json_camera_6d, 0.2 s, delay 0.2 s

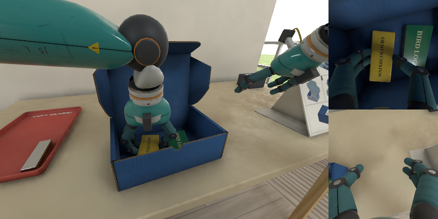R 270 -62 391, -9 34 94, 99 -5 12, 91, tips 0 -54 146, 12 54 146, -12 53 147. L -35 90 339, -2 77 64, 100 -3 7, 45, tips 0 28 145, 12 -33 147, -12 -35 147. Base. Head -11 26. Camera 1059, 0 -90 -44
{"right": {"position": [0.270, -0.062, 0.391], "rotation": [-0.091, -0.940, 0.330, 0.992, -0.055, 0.117], "gripper": 0.091, "thumb": [0.000, -0.054, 0.146], "index": [0.012, 0.054, 0.146], "middle": [-0.012, 0.053, 0.147]}, "left": {"position": [-0.035, 0.090, 0.339], "rotation": [-0.073, -0.637, 0.767, 0.997, -0.030, 0.071], "gripper": 0.045, "thumb": [0.000, 0.028, 0.145], "index": [0.012, -0.033, 0.147], "middle": [-0.012, -0.035, 0.147]}, "base": [0.000, 0.000, 0.000], "head": [-0.191, 0.454]}

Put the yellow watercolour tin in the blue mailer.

{"right": {"position": [0.270, -0.062, 0.391], "rotation": [-0.091, -0.940, 0.330, 0.992, -0.055, 0.117], "gripper": 0.091, "thumb": [0.000, -0.055, 0.145], "index": [0.012, 0.054, 0.146], "middle": [-0.012, 0.053, 0.146]}, "left": {"position": [-0.035, 0.098, 0.346], "rotation": [-0.089, -0.617, 0.782, 0.996, -0.035, 0.086], "gripper": 0.030, "thumb": [0.000, 0.016, 0.142], "index": [0.012, -0.017, 0.144], "middle": [-0.012, -0.030, 0.146]}, "base": [0.000, 0.000, 0.000], "head": [-0.192, 0.454]}
